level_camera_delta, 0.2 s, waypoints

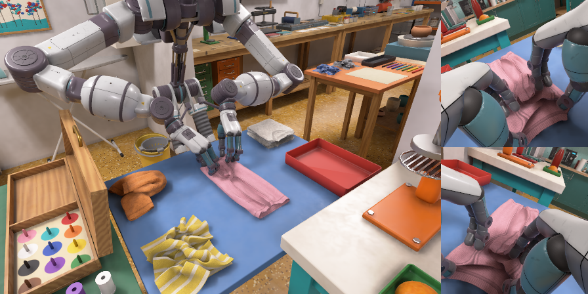R -69 558 802, 27 96 6, 63 -13 -77, 38, tips 21 29 153, 30 87 154, 6 87 154. L -4 558 868, -16 96 -22, -45 13 88, 38, tips 21 -29 153, 30 -87 155, 6 -87 154. Base. Camera 585, -2 51 86, 100 5 0

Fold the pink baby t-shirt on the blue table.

R502505500501500500499t500500500i500500500m500500500 L499505499500500500501t500500500i500500500m500500500 B500500500
